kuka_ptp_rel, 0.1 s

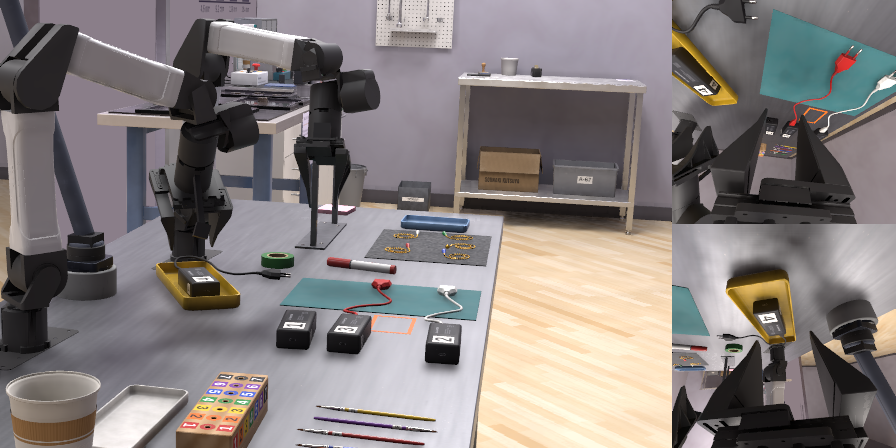R joints 52 -2 111 59 58 -71, 200 -29 112, -31 48 -82, -81 -59 -4, 63. L joints 14 1 96 71 67 -64, 351 199 152, 10 -42 -90, 98 18 2, 41. Camera 860 -1656 484, -25 95 -19, 97 26 3

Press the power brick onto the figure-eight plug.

END
